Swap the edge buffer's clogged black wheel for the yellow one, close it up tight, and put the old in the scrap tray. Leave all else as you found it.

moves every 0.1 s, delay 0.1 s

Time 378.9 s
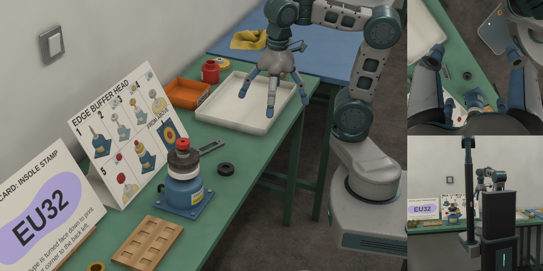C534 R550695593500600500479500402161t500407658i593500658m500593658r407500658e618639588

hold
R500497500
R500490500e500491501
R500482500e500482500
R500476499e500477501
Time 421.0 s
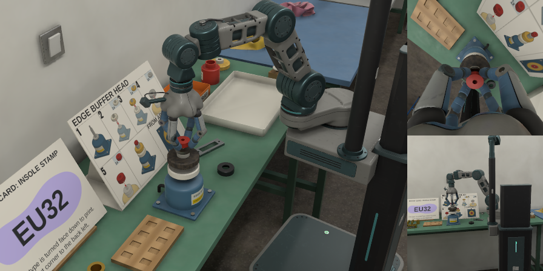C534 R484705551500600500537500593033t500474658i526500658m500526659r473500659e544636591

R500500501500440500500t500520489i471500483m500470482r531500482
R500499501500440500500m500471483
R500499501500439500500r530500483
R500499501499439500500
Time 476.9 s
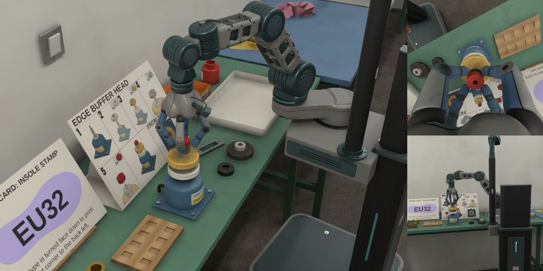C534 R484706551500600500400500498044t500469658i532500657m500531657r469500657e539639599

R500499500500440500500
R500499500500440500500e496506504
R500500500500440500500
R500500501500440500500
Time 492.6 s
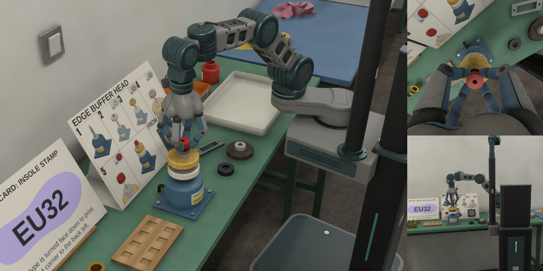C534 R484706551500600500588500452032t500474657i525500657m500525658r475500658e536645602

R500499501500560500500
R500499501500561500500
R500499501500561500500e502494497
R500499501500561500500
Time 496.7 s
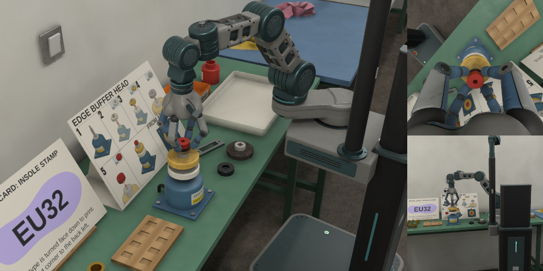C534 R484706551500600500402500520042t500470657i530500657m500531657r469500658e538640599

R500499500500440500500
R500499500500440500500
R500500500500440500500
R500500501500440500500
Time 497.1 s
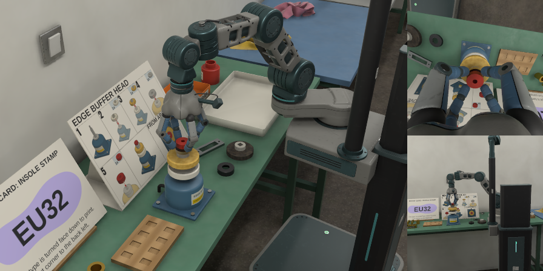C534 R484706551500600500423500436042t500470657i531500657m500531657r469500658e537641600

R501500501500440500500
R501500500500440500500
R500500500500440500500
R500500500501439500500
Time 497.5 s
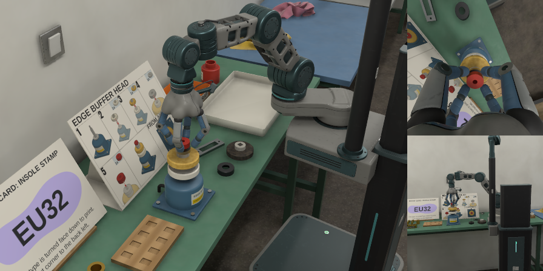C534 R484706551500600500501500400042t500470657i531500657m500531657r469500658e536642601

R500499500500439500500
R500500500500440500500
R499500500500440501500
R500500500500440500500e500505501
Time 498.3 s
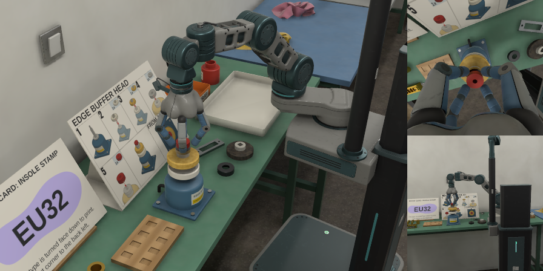C534 R484705552500600500598500521042t500470657i531500657m500531657r469500658e534648603

R500500500500487500500
hold
hold
hold
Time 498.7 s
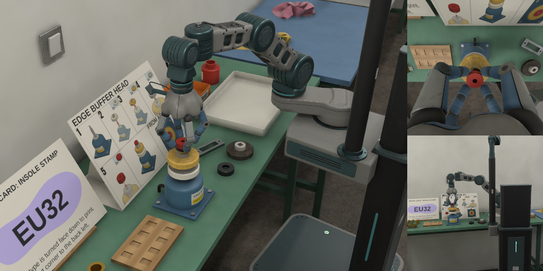C534 R484705551500600500595500532042t500470657i531500657m500531657r469500658e533649603

hold
R500501500
hold
hold
hold
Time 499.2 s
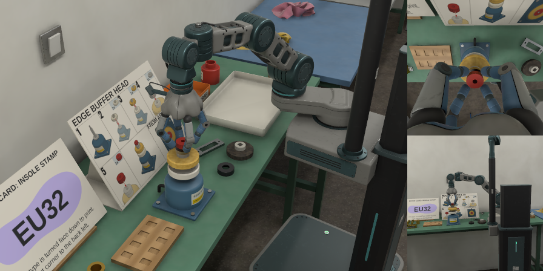C534 R484706551500600500595500532042t500470657i531500657m500531657r469500658e533649603

Rt500504500i495500500m500496500r506500499
R500500500500502500500
R500500500500508500500t500504500m500496500r505500500e497502501
R500500500500517500500t500504500i495500500m500496500r504500500
R500500501500535500500t500499500i500500499m500496500r499500500
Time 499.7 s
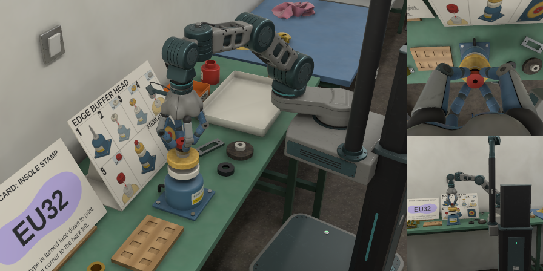C534 R484706551500600500597500524035t500473657i527500658m500527657r474500658e533649603

R501500501500551500500t500502499i496500498m500496498r505500498
R501500500500559500500t500507497i489500495m500490495r512500495
R500500500500560500500t500512495i482500493m500485493r519500492e504495498
R500500500500560500500t500512495i482500492m500484493r519500491
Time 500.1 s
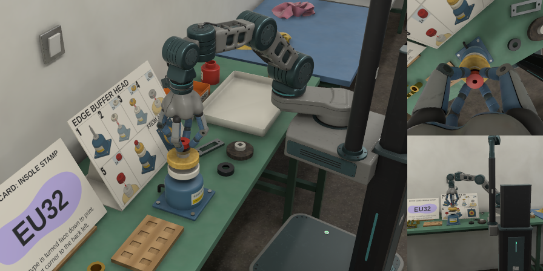C534 R484706551500600500592500462033t500473657i526500657m500525657r474500657e535647603

R500499500500560500500e503495499
R500499501500561500500
R500499501500561500500e501496498
R500499501500560500500
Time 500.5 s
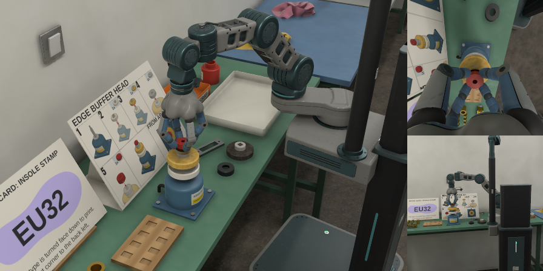C534 R484706551500600500517500401032t500475657i525500657m500525657r475500657e536645602

R500499501500560500500e502495499
R501499501500560500500
R501499501500561500500
R501499501500561500500
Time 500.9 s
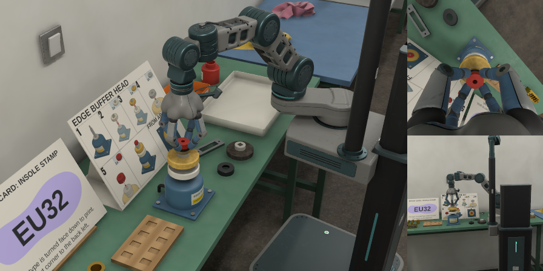C534 R484706551500600500443500418032t500475657i525500657m500525657r475500657e536644601

R501499501500560500500e502496499
R501499501500560500500
R501499501500560500500
R501499501499560500500e501495499
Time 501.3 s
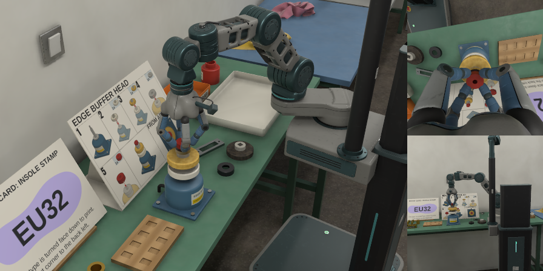C534 R484706551500600500400500493032t500475657i525500657m500525657r475500657e537643601

R501499501499561500500
R500500500500562500500i482499492m499483492
R500500500500561500500
R500500500500561500500t500508496i484499493m499486493r515499493
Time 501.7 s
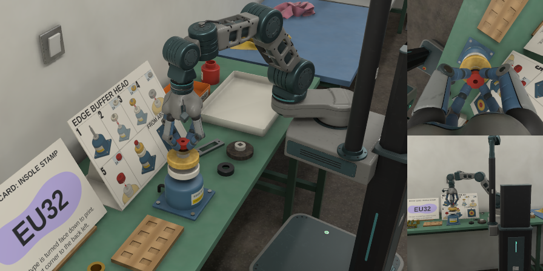C534 R484706551500600500432500573030t500476656i525500657m500525657r476500656e538641600

R500500501500560500500t500509496i482499492m499482492r518499492
R499500501500546500500i481499491r516499492
R500500500500530500500t500507497i485500493m499487494r513500494
R500500500500522500500t500509496i483499492m499486493r515499493
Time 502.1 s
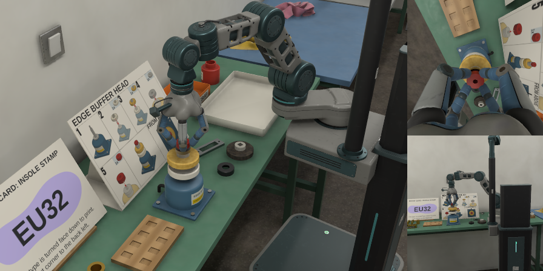C534 R484706551500600500509500600031t500475656i525500657m500524656r476500656e539639599

R500500500500521500500m499484493r517499492
R500500500500498500500
Ri481499491
hold
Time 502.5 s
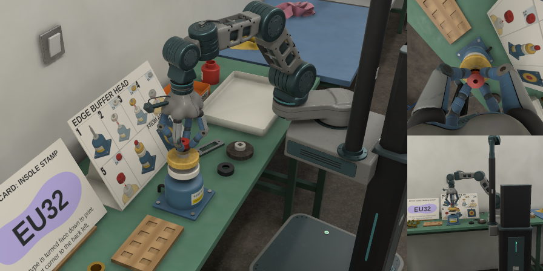C534 R484706551500600500517500598032t500475656i527500657m500526657r476500656e539639598

hold
hold
R500500500500506500500
R500500500500510500500t500515493i473500486m500475487r524500487
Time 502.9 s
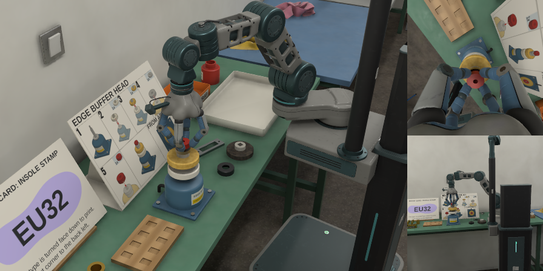C534 R484706551500600500521500598032t500475656i526500657m500526657r476500657e539639598

R500500501500508500500t500517492i470500484m500472485r527500485
hold
Rm500472484
hold
Rt500513495i476500489m500478489r521500490
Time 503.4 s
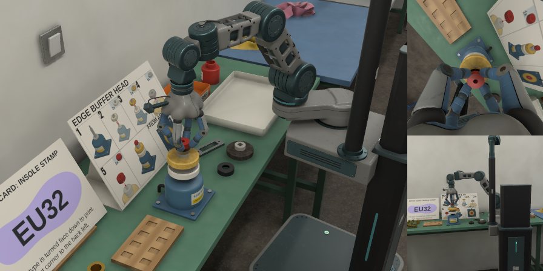C534 R484706551500600500525500597032t500475656i527500657m500525657r476500656e539639598

Rt500504498i492500497m500492497r507500497
Rt500499500i501500500m500501500r499500500
Rt500497500i503500500m500503500r497500500
R499499500500502500500t500496500i504500500m500505500r495500500
R499492500t500489500i510500499m500511500r488500500
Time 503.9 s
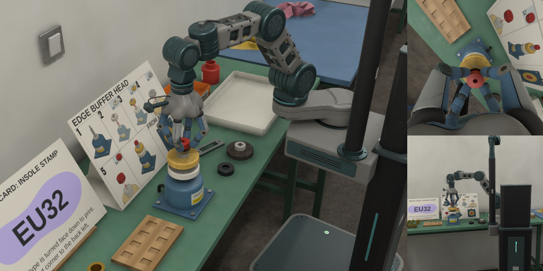C534 R484706552500600500527500596037t500472656i529500658m500528657r473500657e539639598

R501484500t500488501i508500500r488500501
R504479503500497500500t500494501r492500501
R507480508500492500500r497500500
R514487519500484500500
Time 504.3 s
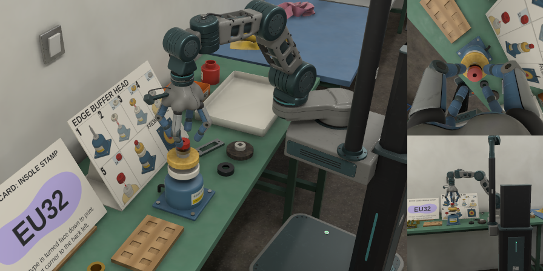C534 R486698553500600500522500597057t500462657i537500658m500538657r462500658e541637600

R522495530500476500500
R527502536500471500500
R529508538500469499500
R529513537500469499500
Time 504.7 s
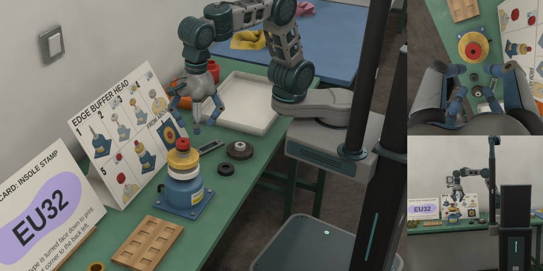C534 R496699567500600500483500598057t500462657i538500658m500538657r462500657e551631615

R528514537500469499500
R527516537500469499500
R527518536500468499500
R527521535500468500500
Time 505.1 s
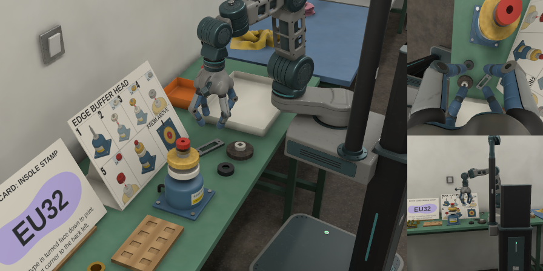C534 R507705581500600500445500583057t500462657i538500658m500538657r462500657e558628627

R526522534500469500500
R525524533501469499500
R524527532501469499500
R523529531500469500500
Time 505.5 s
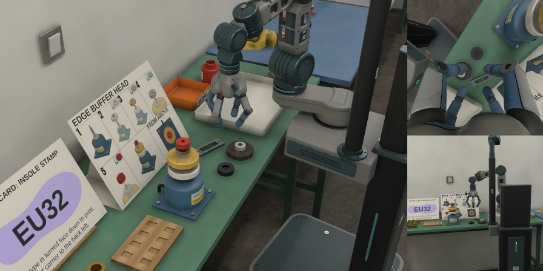C534 R518715595500600500413500549057t500462657i538500658m500538657r462500657e568627640

R522531529500469500500
R519535526500468499500
R516538521500470499500
R511535515500476500500e493501502
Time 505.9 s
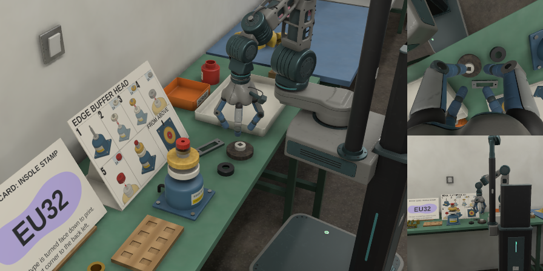C534 R527730606500600500400500505057t500462657i538500658m500538657r462500657e573627647

R507529509500484500500e489503499
R504520505500492500500
R501511501
R500504499
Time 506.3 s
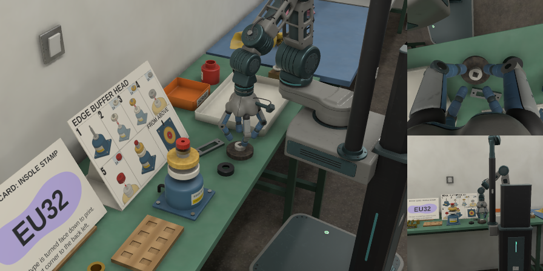C534 R529741610500600500401500484057t500462657i538500658m500538657r462500657e569628646

R500501500
hold
hold
R500506500t500505500i495500500m500496500r504500500
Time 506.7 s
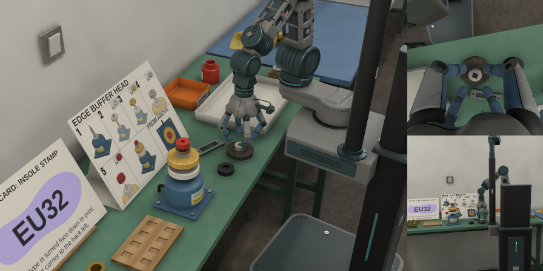C534 R529742610500600500401500484057t500462657i538500658m500538657r462500657e569628646

R500512501
R500515501t500505500i495500500r504500500
R500514500t500505500i495500500m500496500r504500500e493505495
R500510500t500505500i495500500r504500500
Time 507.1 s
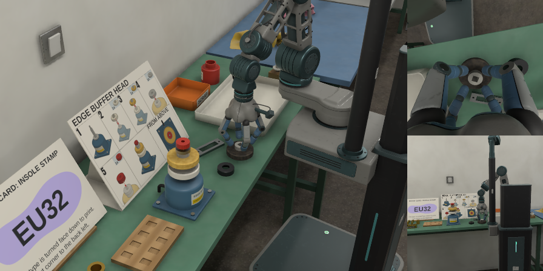C534 R529747610500600500401500484047t500469657i532500658m500534657r466500657e565629643

R500505501t500505500i495500500m500496501r504500500
R500502500t500505500i495500500m500496501r504500500
Rt500505500i495500500m500496500r504500500
Rt500505500i495500500m500495500r504500500
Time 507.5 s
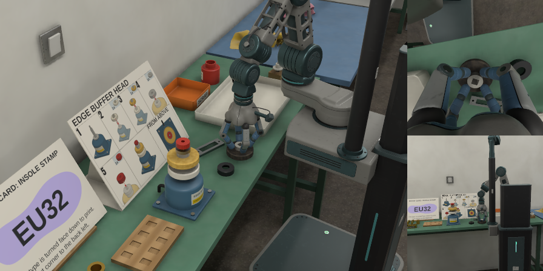C534 R529749610500600500401500484037t500474657i527500658m500530658r471500657e565630643

Rt500505500i495500500m500499500r504500500
Rt500501500i499500500m500499500r501500500
Rt500507496i488500494m500487494r511500495
Rt500514492i478500488m500475488r522500489
Rt500519490i471500483m500469483r530500484
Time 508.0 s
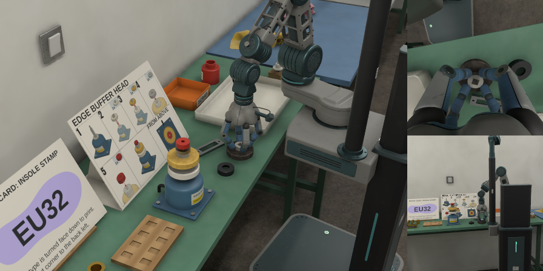C534 R529749610500600500401500484032t500478657i523500658m500529658r473500657e565630643

Rr529500485
Rt500517491
hold
R500498500
R500491500
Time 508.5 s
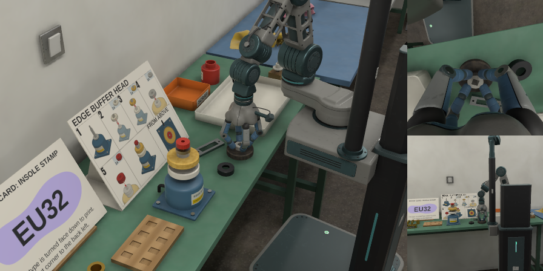C534 R529749610500600500401500484029t500479656i522500657m500527657r474500657e565630643

R499482501
R496471508
R492463517
R486464528
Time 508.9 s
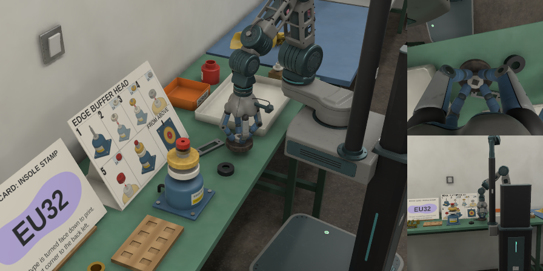C534 R528737613500600500401500484029t500479656i522500657m500527657r474500657e571628650

R482470538
R478477544
R477483547
R476488548
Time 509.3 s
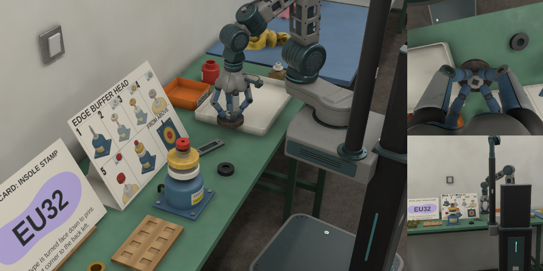C534 R520727629500600500401500484029t500479656i522500657m500527657r474500657e576627657

R476491548
R476493549
R475495549
R475498549
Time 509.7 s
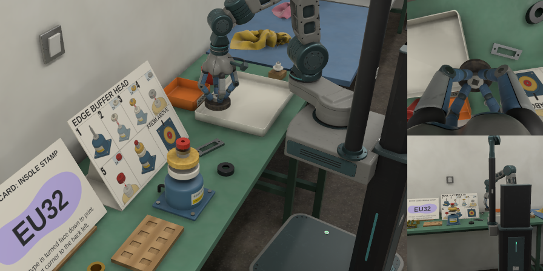C534 R510724650500600499401500484029t500479656i522500657m500527657r474500657e575628660

R475500549i473501484r528501484
R476501549
R476503549
R475505549i473501484m499470483r528501484
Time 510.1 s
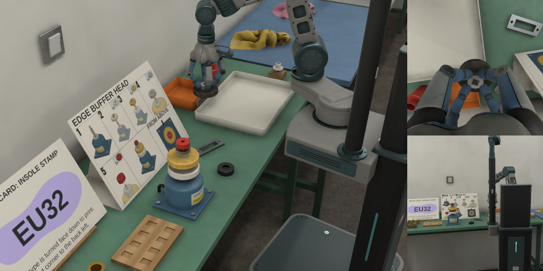C534 R499724674501600499401501484029t500479656i522500657m500527657r474500657e565631667

R475507548i473501484m499470483r528501484
R476510547t500516492i473501485m499470484r528501485
R478512544i473501485m499470484r528501485
R482514536i473501485m499470484r528501485
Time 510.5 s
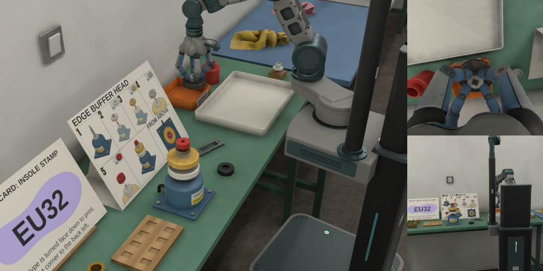C534 R490728692501600499401501484029t500479656i522500657m500527657r474500657e556636673

R486515525i473501484m499470483r529501484
R492512513i473501484m499470483r529501484
R496508505i473502484m499470483r529502484
R499504501i473502485m499470484r529502485
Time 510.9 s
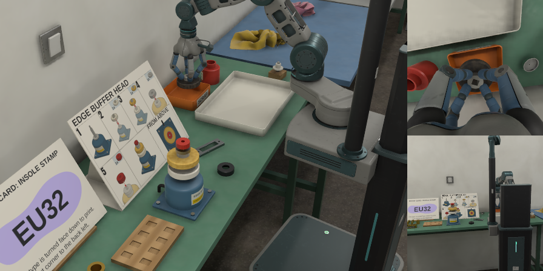C534 R485734701501600500401500484029t500479656i522500657m500527657r474500657e548642678

Ri473502485m499470484r529502485
Ri473502484m499470483r529502484
Ri473502485m499470484r529502484
R500501500i473502485m499470484r529502484
R500509500i473502485m499470484r529502484
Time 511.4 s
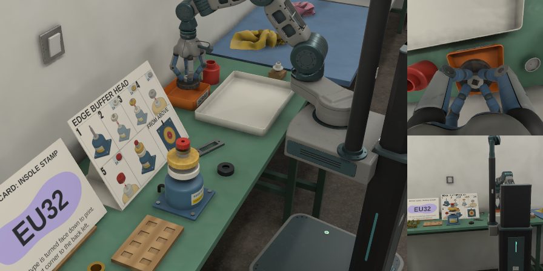C534 R485734702500600500401500484029t500479656i522500657m500527657r474500657e548642678

R500518500i473502484m499470483r529502484
R500526500i473502484m499470483r529502484e495510505
R500528500i473502485m499470484r529502484
R501521500i473502485m499470484r529502484
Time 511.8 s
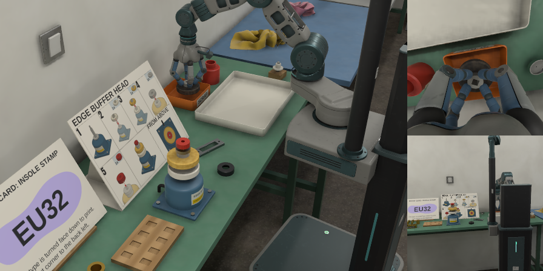C534 R485743702500600500401500484029t500479656i522500657m500527657r474500657e545646680

R500513499i473502485m499470484r529502484
Ri473502484m499469483r529502484
R500501500i473502484m499469483r529502484
Ri473502485m499470484r529502484
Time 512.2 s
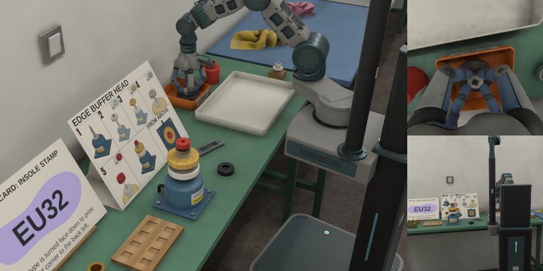C534 R485748701500600500401500484029t500479656i522500657m500527657r474500657e544647680

Ri473502484m498470483r529502483
Rt500512494i479502489m499476488r522502488
Rt500504498i493501497m500492497r508501497
Rt500499500i501500500m500501500r499500500
Rt500497500i503500500m500503500r497500500
R500498500t500495500i505500500m500504500r495500500
R500491500t500480501i519500500m500517500r483500500
R500482500t500475501i525500500m500521500r478500500
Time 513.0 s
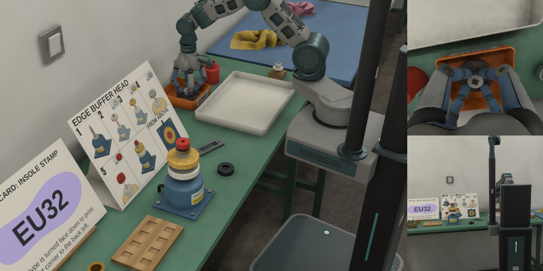C534 R485747702500600500401500484040t500474657i527500657m500532657r469500657e545647680

R500468500i519500500m500515500r484500500
R500457500i510500500r493500500
R501450500
R500449500
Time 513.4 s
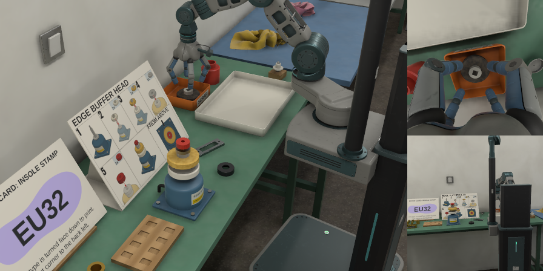C534 R485732702500600500401500484080t500451657i548500657m500549658r451500657e550641678

R500455500
R500466500
R500478500
R499488500
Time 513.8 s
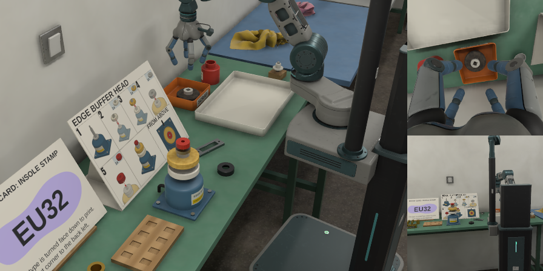C534 R485715702500600500401500484080t500450657i549500657m500550658r451500657e552638676

R499495500
R500498500
hold
hold
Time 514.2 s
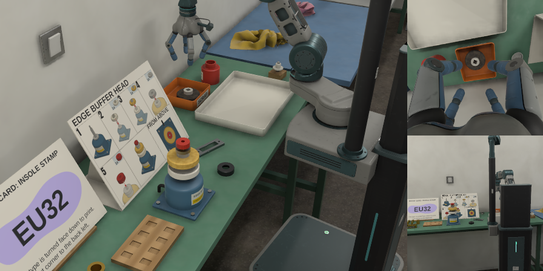C534 R485713702500600500401500484080t500450657i549500657m500550658r451500657e552638676

hold
hold
hold
hold
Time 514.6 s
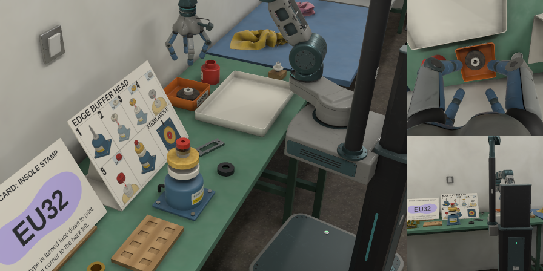C534 R485713702500600500401500484080t500450657i549500657m500550658r451500657e552638676

hold
hold
hold
hold
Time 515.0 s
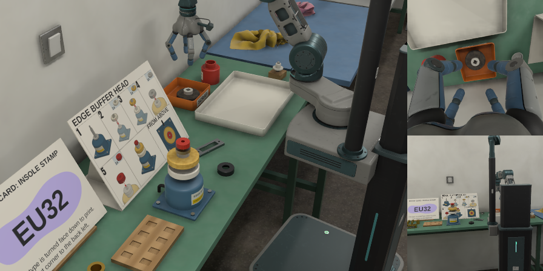C534 R485713702500600500401500484080t500450657i549500657m500550658r451500657e552638676

done
